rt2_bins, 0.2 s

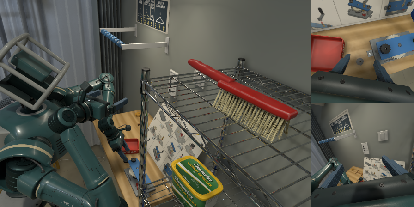R 325 -84 500, 63 77 -7, 77 -63 0, 110. L 390 112 61, 46 -10 -88, -22 -98 0, 68. Base. Camera 332 -787 850, 19 86 -47, 98 -19 5

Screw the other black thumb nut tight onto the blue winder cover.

0 128 128 128 128 128 128 0 128 129 123 128 129 129 96 128 128 128
